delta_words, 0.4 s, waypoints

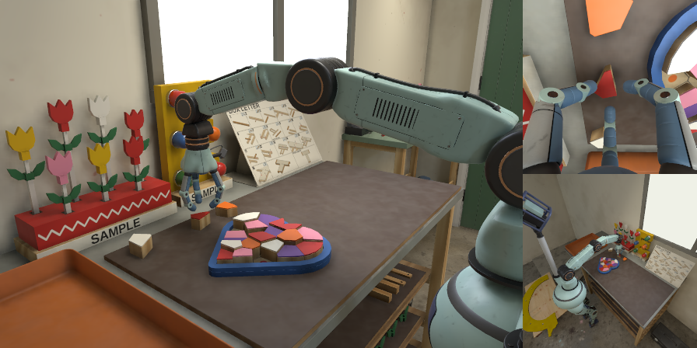R -164 400 997, 0 100 0, 37 0 -93, 42, tips 0 -29 147, 25 15 146, -25 14 146. Base. Camera 481, 0 31 95, 100 2 0

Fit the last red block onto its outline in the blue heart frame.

R left 9 down 13 near 2 open 1t500500500i500500500m500500500 B500500500
